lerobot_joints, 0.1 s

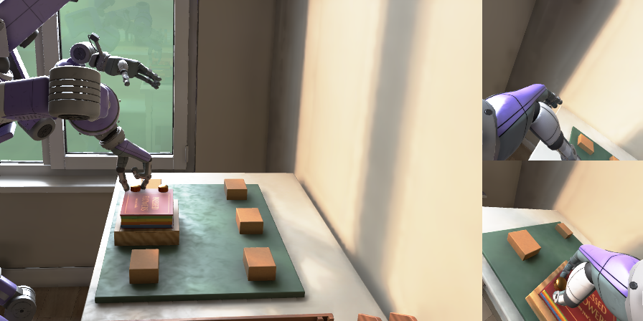R joints 144 50 -125 140 -133 65 -86, 428 -123 105, -1 0 -100, 99 15 -1, 16, tips 15 25 124, 15 69 126, 6 43 74, -10 40 66. L joints 49 45 23 127 69 -79 73, 504 266 309, 39 -80 -45, -90 -44 0, 96, tips 15 12 123, 21 -106 124, 4 -106 125, -13 -107 122. Torso joints 376. Base. Camera 262 -1482 625, 30 90 -31, 95 -30 5
{"right_j1.pos": 144.1, "right_j2.pos": 50.1, "right_j3.pos": -125.2, "right_j4.pos": 140.5, "right_j5.pos": -132.6, "right_j6.pos": 65.2, "right_j7.pos": -86.4, "right_grip.pos": 16, "right_thumb_x.pos": 14.8, "right_thumb_y.pos": 25.2, "right_thumb_z.pos": 124.3, "right_index_x.pos": 15.3, "right_index_y.pos": 68.8, "right_index_z.pos": 125.9, "right_middle_x.pos": 6.3, "right_middle_y.pos": 43.0, "right_middle_z.pos": 73.9, "right_ring_x.pos": -9.9, "right_ring_y.pos": 40.4, "right_ring_z.pos": 66.0, "left_j1.pos": 49.4, "left_j2.pos": 44.7, "left_j3.pos": 22.7, "left_j4.pos": 126.8, "left_j5.pos": 68.5, "left_j6.pos": -79.1, "left_j7.pos": 72.8, "left_grip.pos": 100, "left_thumb_x.pos": 15.0, "left_thumb_y.pos": 12.0, "left_thumb_z.pos": 123.1, "left_index_x.pos": 21.1, "left_index_y.pos": -105.6, "left_index_z.pos": 124.2, "left_middle_x.pos": 4.0, "left_middle_y.pos": -106.2, "left_middle_z.pos": 125.3, "left_ring_x.pos": -12.6, "left_ring_y.pos": -106.9, "left_ring_z.pos": 121.5, "t1.pos": 376.1, "forward.pos": 0.0, "left.pos": 0.0, "turn_left.pos": 0.0}

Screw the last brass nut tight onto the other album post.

{"right_j1.pos": 148.1, "right_j2.pos": 56.7, "right_j3.pos": -130.2, "right_j4.pos": 136.4, "right_j5.pos": -125.7, "right_j6.pos": 44.7, "right_j7.pos": -118.4, "right_grip.pos": 17, "right_thumb_x.pos": 14.7, "right_thumb_y.pos": 25.2, "right_thumb_z.pos": 124.3, "right_index_x.pos": 15.2, "right_index_y.pos": 68.5, "right_index_z.pos": 125.9, "right_middle_x.pos": 6.3, "right_middle_y.pos": 43.1, "right_middle_z.pos": 74.1, "right_ring_x.pos": -9.9, "right_ring_y.pos": 40.4, "right_ring_z.pos": 66.1, "left_j1.pos": 49.4, "left_j2.pos": 44.7, "left_j3.pos": 22.6, "left_j4.pos": 126.7, "left_j5.pos": 68.5, "left_j6.pos": -79.1, "left_j7.pos": 72.8, "left_grip.pos": 100, "left_thumb_x.pos": 15.0, "left_thumb_y.pos": 12.0, "left_thumb_z.pos": 123.1, "left_index_x.pos": 21.1, "left_index_y.pos": -105.6, "left_index_z.pos": 124.2, "left_middle_x.pos": 4.0, "left_middle_y.pos": -106.2, "left_middle_z.pos": 125.3, "left_ring_x.pos": -12.6, "left_ring_y.pos": -106.9, "left_ring_z.pos": 121.5, "t1.pos": 376.2, "forward.pos": 0.0, "left.pos": 0.1, "turn_left.pos": 0.0}
